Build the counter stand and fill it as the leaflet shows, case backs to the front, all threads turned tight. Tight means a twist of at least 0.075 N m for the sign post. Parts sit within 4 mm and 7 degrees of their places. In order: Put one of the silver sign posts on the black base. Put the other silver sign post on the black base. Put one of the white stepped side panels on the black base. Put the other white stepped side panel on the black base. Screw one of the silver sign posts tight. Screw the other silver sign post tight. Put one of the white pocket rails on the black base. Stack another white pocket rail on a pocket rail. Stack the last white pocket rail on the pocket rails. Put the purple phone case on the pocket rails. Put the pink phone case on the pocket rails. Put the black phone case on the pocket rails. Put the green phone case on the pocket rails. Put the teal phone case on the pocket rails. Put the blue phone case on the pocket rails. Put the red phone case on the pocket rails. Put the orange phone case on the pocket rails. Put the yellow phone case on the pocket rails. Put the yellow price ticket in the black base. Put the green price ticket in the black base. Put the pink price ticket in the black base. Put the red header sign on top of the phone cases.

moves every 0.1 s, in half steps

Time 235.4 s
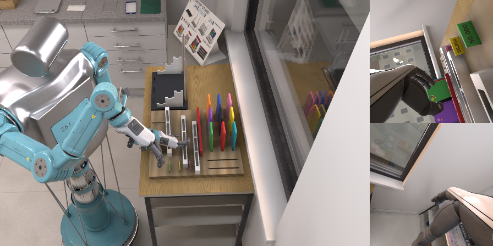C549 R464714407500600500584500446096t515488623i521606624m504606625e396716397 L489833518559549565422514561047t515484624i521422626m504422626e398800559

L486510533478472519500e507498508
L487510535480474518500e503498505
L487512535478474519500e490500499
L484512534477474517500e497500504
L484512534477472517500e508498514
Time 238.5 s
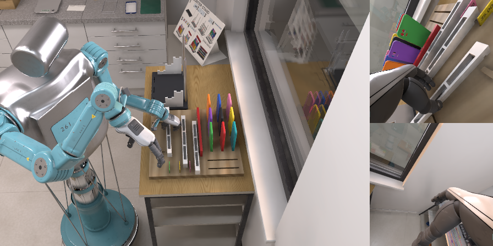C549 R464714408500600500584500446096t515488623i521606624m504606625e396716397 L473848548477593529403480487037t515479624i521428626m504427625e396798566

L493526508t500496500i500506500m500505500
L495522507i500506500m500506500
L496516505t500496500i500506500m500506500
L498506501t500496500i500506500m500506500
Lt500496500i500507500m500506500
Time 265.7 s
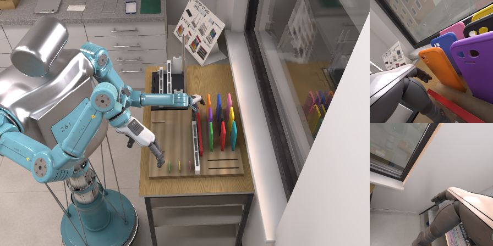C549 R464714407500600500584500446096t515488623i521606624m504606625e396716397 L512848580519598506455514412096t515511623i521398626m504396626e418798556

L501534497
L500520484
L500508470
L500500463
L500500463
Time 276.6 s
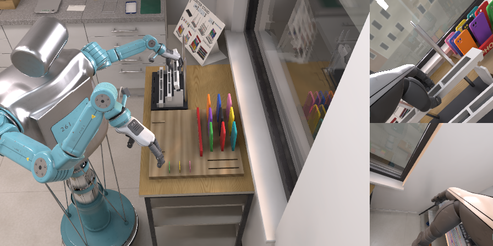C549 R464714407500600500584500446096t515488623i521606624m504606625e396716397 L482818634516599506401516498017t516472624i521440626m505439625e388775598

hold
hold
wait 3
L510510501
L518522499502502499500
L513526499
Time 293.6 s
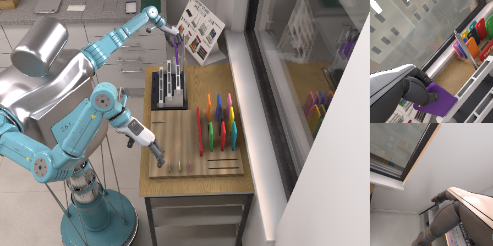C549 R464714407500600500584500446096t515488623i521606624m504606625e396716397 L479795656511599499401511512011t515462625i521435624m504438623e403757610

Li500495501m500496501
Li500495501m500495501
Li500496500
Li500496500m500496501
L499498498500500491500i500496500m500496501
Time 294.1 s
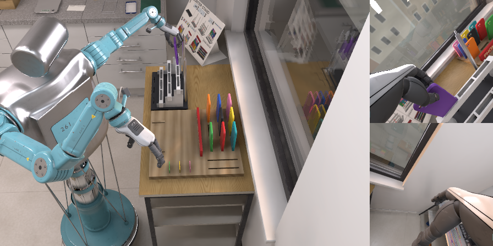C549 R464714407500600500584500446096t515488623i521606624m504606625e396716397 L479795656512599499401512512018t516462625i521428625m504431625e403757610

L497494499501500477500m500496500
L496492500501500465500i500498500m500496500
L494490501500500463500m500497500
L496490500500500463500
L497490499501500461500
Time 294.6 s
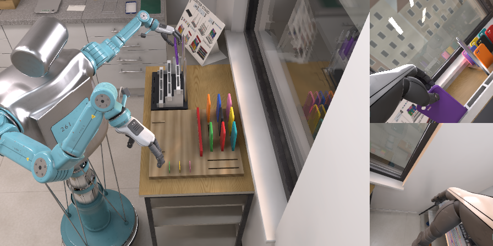C549 R464714407500600500584500446096t515488623i521606624m504606625e396716397 L479792656541591500409541512022t516462625i521425625m504427625e398766606

L502490499501500461500
L507492501501500461500t500499500
L513496499501500465500
L516500500500500470500
L516502500500500479500
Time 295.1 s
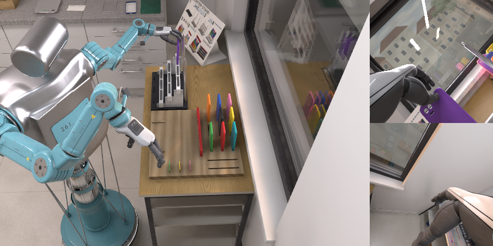C549 R464714407500600500584500446096t515488623i521606624m504606625e396716397 L483790656567574500426567512021t516462625i521425625m504427625e401775600

hold
L497500499
L487498501
L481498499
L481496499
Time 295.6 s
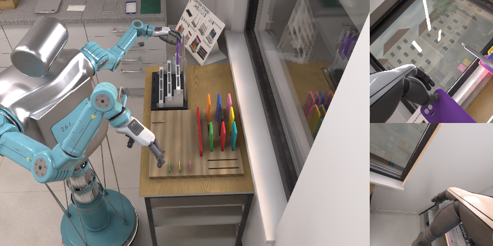C549 R464714407500600500584500446096t515488623i521606624m504606625e396716397 L481790656569573501428568512021t516462625i521425625m504427625e401776599

L486492499
L491490500
L494486501
L496478500
L497480499
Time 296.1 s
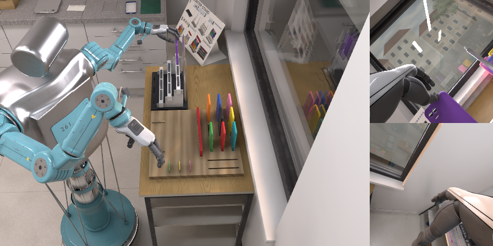C549 R464714407500600500584500446096t515488623i521606624m504606625e396716397 L479787656569573501428568512021t516462625i521425625m504427625e399775599

hold
L500498500
hold
hold
L518480483502498503500t499513500i500507500m500506500
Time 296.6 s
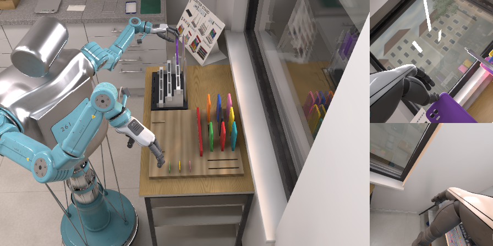C549 R464714407500600500584500446096t515488623i521606624m504606625e396716397 L479785656569573501428568512021t516462625i521425625m504427625e398775599

L537462463503498510500
L555454442504496516500
L568458428505496518500t500504500m500501500
L576472419506496519500
L580488417506494519500
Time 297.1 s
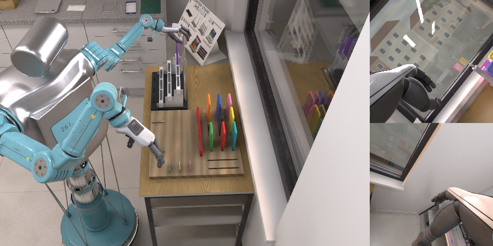C549 R464714407500600500584500446096t515488623i521606624m504606625e396716397 L495776639556583507417555512027t515474625i521432625m504432625e398776599

L579510420506494519500
L575528421505496518500
L573546425504496519500
L571554426505496518500
L569556427505494518500
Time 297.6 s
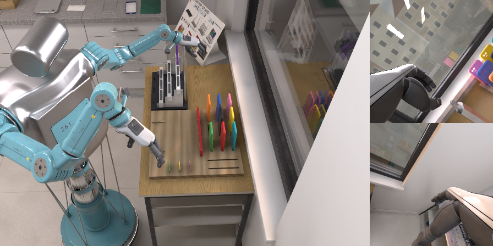C549 R464714407500600500584500446096t515488623i521606624m504606625e396716397 L514786619541590513409540511027t515474625i521432625m504432625e407775599

L569556427505494518500
L570556429505496518500
L570558429505496518500
L569558427506496519500
L571558426506496519500
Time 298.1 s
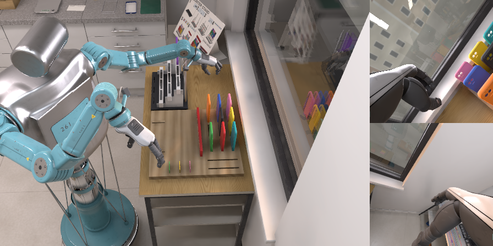C549 R464714407500600500584500446096t515488623i521606624m504606625e396716397 L532801601524595520403523508027t515474625i521432625m504432625e424775594

L571556426505496518500
L569558427505496518500
L569558430505496518500
L567556431504496516500
L555544442503496514500
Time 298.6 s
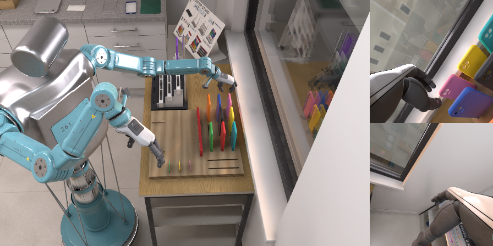C549 R464714407500600500584500446096t515488623i521606624m504606625e396716397 L549816584508597525400507504027t515474625i521432625m504432625e448771578

L539532455503498510500
L520518475500500504500
hold
L499502498
hold
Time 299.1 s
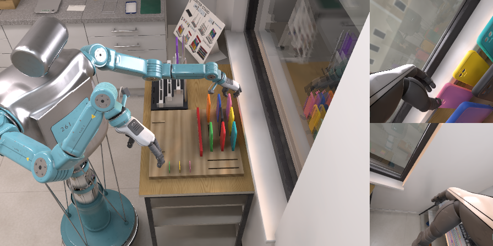C549 R463714407500600500584500446096t515488623i521606624m504606625e396716397 L553819579504597526400504504027t515474625i521432625m504432625e455769570

hold
hold
hold
L497514499
L495526498
L492532498
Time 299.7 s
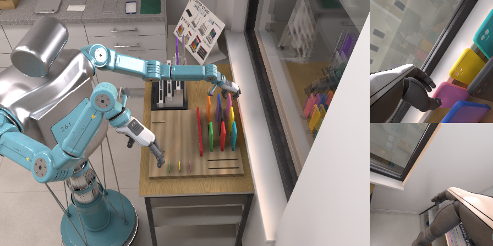C549 R464714407500600500584500446096t515488623i521606624m504606625e396716397 L552823579504597525400504504027t515474625i521432625m504432625e455770569

L493530499
L491530500
L493528499
L496518500
hold
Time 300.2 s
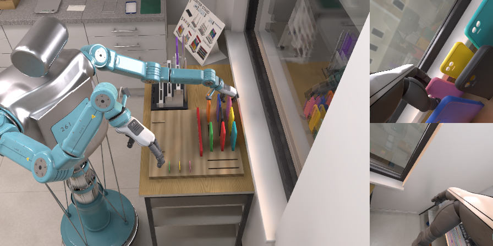C549 R464714407500600500584500446096t515488623i521606624m504606625e396716397 L551829579504597525400504504027t515474625i521432625m504432625e453772569

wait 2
Lt500494500i501503501m499503501
Lt501490498i501506499
Lt501489498m500503500
Lt502490497i500506498m500504499
Lt502490497i500506498m500505499
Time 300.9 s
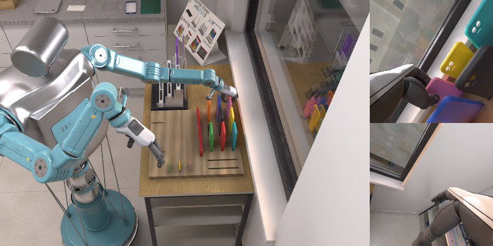C549 R464714407500600500584500446096t515488623i521606624m504606625e396716397 L551829579504597525400504504011t516463623i522438624m504436626e453772569

Lt502491497i500506498
Lt501493498i500506498m500504499
Lt501494498i500506498m500504499
Lt500494498m501504499
Lt500493498i499505498m501504499
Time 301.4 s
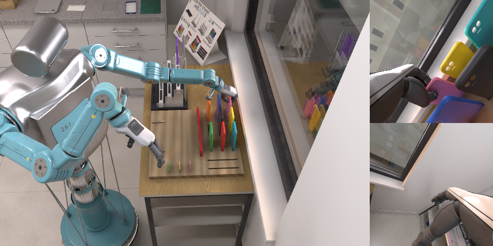C549 R464714407500600500584500446096t515488623i521606624m504606625e396716397 L551829579504597525400504504000t517456621i522443623m504442624e453772569

Lt499494498m500504499
Lm500504499
Lm500505498
L500486500m500505497
L500462500
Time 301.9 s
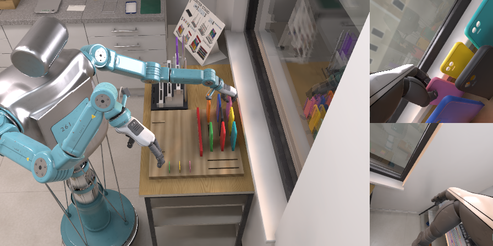C549 R464714407500600500584500446096t515488623i521606624m504606625e396716397 L551828579504597525400504504000t517456621i521443623m504445624e453772569

L498440501501500497500
L495428503500500496500
L485422510502502487500
L472420520503502477500
L462420526505504468500
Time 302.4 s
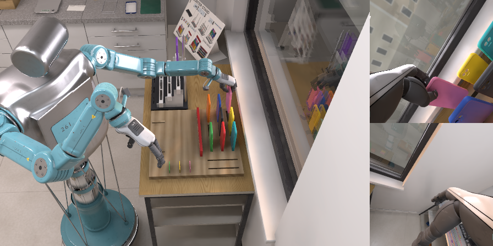C549 R464714407500600500584500446096t515488623i521606624m504606625e396716397 L548809581514595527401513505000t517456621i521443623m504445623e446772579

L457422529506504465500
L456420531506504462500
L452416533506504462500e420524533
L443420541506504465500
L432430551504504470500
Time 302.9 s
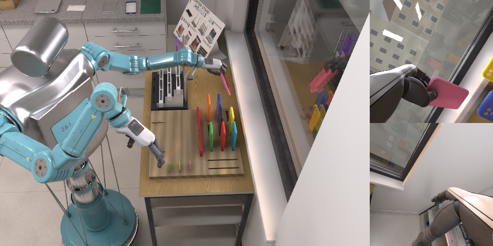C549 R464714407500600500584500446096t515488623i521606624m504606625e396716397 L537788590545584531411544510000t517456621i521443623m504445623e425778591

L424442561502504474500
L418456566500502479500
L417464569498502485500
L415468570498502488500
L415470570497502490500
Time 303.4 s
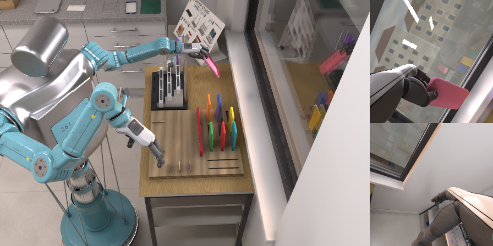C549 R464714407500600500584500446096t515488623i521606624m504606625e396716397 L518776605559575529420558512000t517456621i521443623m504445623e399776598

L415470570497500495500
L415468570496500500500
L417468569493500504500e422444520
L417478569491500509500e438466505
L418496571489500517500e458492491
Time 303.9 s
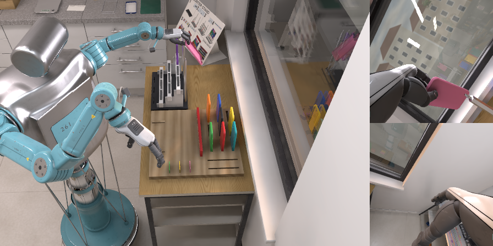C549 R463714407500600500584500446096t515488623i521606624m504606625e396716397 L493768624559576525420559510000t517456621i521443623m504445623e378764603

L423520568486502524500e482512485
L433548560484502529500e501522486
L441566554485502531500e510522490
L447572548485500531500e513516495
L458566535490500524500
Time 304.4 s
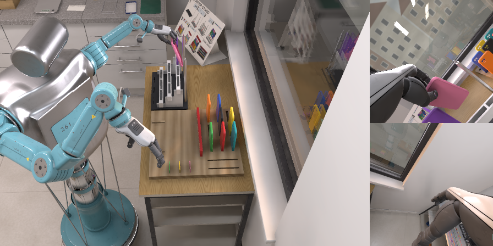C549 R464714407500600500584500446096t515488623i521606624m504606625e396716397 L475780639539591513408539504000t517456621i521443623m504445623e377768600

L478556519496500514500
L492538507498500505500
hold
hold
hold
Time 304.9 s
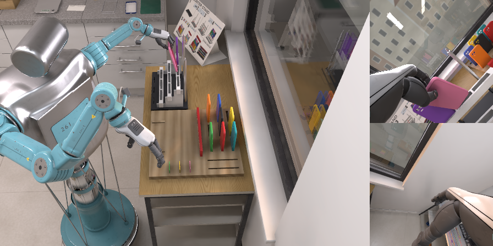C549 R464714407500600500584500446096t515488623i521606624m504606625e396716397 L472789641534594511406533504000t517456621i521443623m504445623e377769600

hold
hold
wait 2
L500504500499506494500
L500508500498512488500
L498512501499510489500
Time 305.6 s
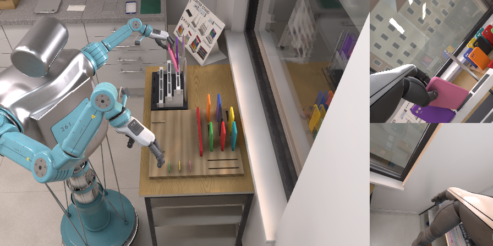C549 R464714407500600500584500446096t515488623i521606624m504606625e396716397 L472790641539592508408538508000t517456621i521443623m504445623e378771599

L497512499
L493508499
L488504500499500503500
L498500501500500509500
L515498503500500516500
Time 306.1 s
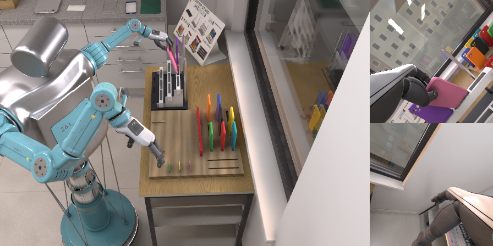C549 R463714407500600500584500446096t515488623i521606624m504606625e396716397 L471791641536593508407535509000t517456621i521443623m504445623e377771598

L527496503499500519500
L527496503499500519500
L524498505500500516500
L521500509500500516500
L523500508499500514500
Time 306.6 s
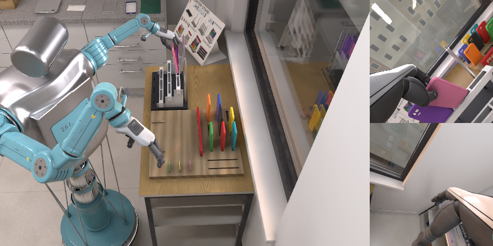C549 R463714407500600500584500446096t515488623i521606624m504606625e396716397 L477791643521597507403521509000t517456621i521443623m504445623e385764606

L522500506501500513500e535488513
L514502497508500510500e519504501
L507504484514498504500e500514491
L502506478517498502500e487516489
L503506477516500500500e485512490
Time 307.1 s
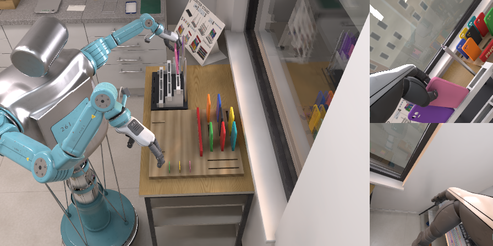C549 R464714407500600500584500446096t515488623i521606624m504606625e396716397 L479792641515598515401514509000t517456621i521443623m504445623e388764606

L503508477514500501500
L504508479513500499500
L498516485508500498500
L495520491500500496500
L496514497
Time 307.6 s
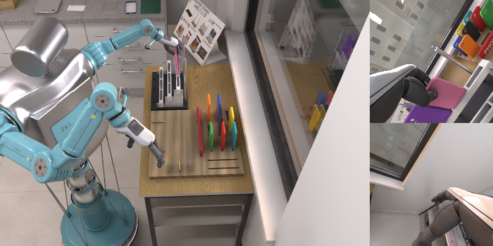C549 R464714407500600500584500446096t515488623i521606624m504606625e396716397 L479795637517596523402515510000t517456621i521443623m504445623e385767603

hold
hold
Lt499503502i500497500m500497500
Lt499501502i499497500
L500502500m501497500
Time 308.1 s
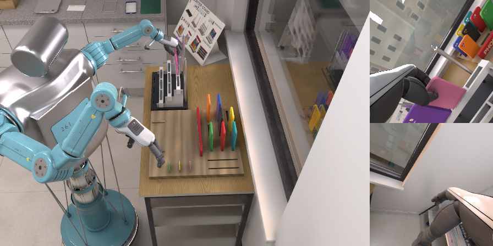C549 R464714407500600500584500446096t515488623i521606624m504606625e396716397 L479795637517596522402515510001t516458623i521441623m504443623e384767603

Lt499502502i499497500m501497500
Lt499505502m500497500
Lt500504501i500497500m500497500
Li500496501m500497500
Li500494502m500496501
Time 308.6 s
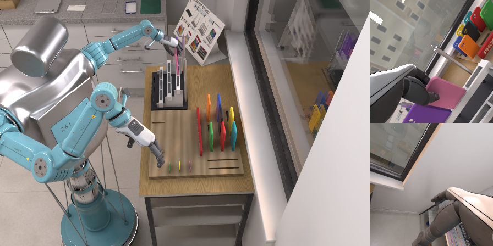C549 R464714407500600500584500446096t515488623i521606624m504606625e396716397 L480796637517596522402515510009t515462625i520436623m504438623e384767603

Li500494501m500495501
Li501494501m500495501
Li501494501m500495501
Li501494501m500495501
Lm500495501
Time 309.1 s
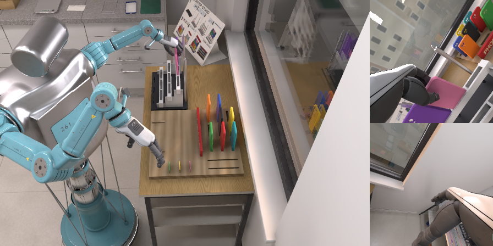C549 R464714407500600500584500446096t515488623i521606624m504606625e396716397 L480796637517596522402515510018t516462625i521427625m504431625e384767603

L500498500501500493500m500495501
L498494501500500479500
L496490500501500470500
L496488500500500468500m500499500
L497488499501500470500
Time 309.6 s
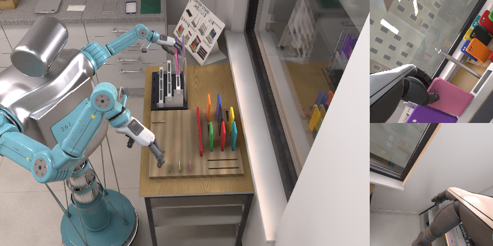C549 R463714407500600500584500446096t515488623i521606624m504606625e396716397 L480793637536590523407535510021t516462625i522426625m504427625e380773597

L500488500501500470500
L503490501500500468500
L507494501500500463500
L512496500501500465500
L516500500501500470500
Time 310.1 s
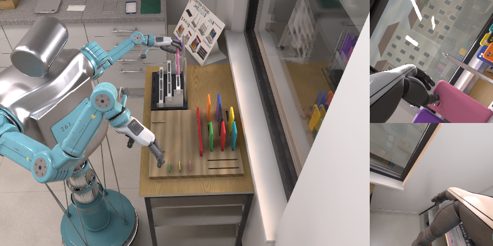C549 R463714407500600500584500446096t515488623i521606624m504606625e396716397 L482790637561575524421561511021t516462625i522425625m504426625e380782588

L516500500500500479500
hold
L500500500
L488498500
L481498499
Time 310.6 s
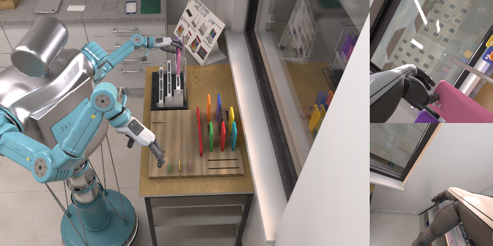C549 R464714407500600500584500446096t515488623i521606624m504606625e396716397 L483790637566571524425566511021t516462625i522425625m504426625e382785585

L481496499
L486494499
L491492500
L494486501
L496478500
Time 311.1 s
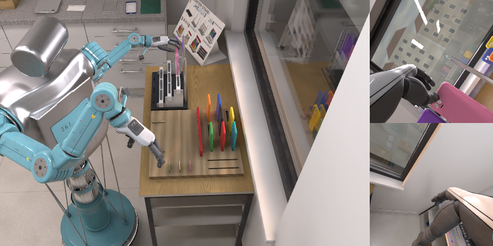C549 R464714407500600500584500446096t515488623i521606624m504606625e396716397 L480788637566571524425565511021t516462625i522425625m504426625e379785584

L497478499
hold
hold
L500500500
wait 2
L498494485497508504500t499512500i500507500m500506500
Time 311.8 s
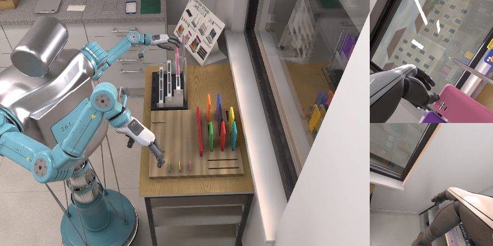C549 R464714407500600500584500446096t515488623i521606624m504606625e396716397 L479786637566571524425566511021t516462625i522425625m504426625e378784585

L498490467493518508500
L497496449491526512500t500510500
L497506437488530516500
L497510429487532518500
L498510423488534520500
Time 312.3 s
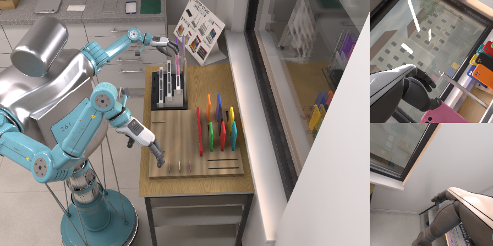C549 R464714407500600500584500446096t515488623i521606624m504606625e396716397 L479786625562579506422559521026t515474625i521432625m504432625e376780589

L496512415487532521500
L499516407487532521500
L513522404488530523500
L532526405489526525500
L557534418490518524500
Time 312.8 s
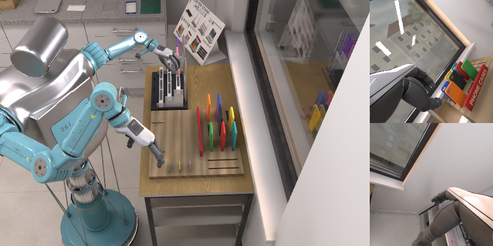C549 R463714407500600500584500446096t515488623i521606624m504606625e396716397 L480791598541589480420545539027t515474625i521432625m504432625e379776594

L580538430494512522500
L592540440496504521500
L594540443499498519500
L594540443503492517500e592486513
L594540443505488518500
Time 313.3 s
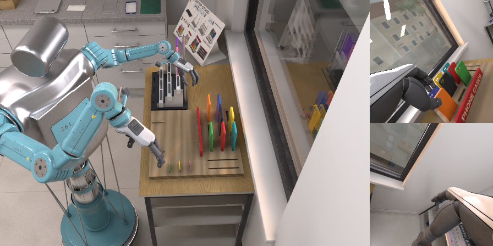C549 R464714407500600500584500446096t515488623i521606624m504606625e396716397 L503802582523594476414531540027t515474625i521432625m504432625e402774600

L593542441507482517500
L595542440509478516500
L593540441511472517500
L590538443515468515500
L585536448516466512500
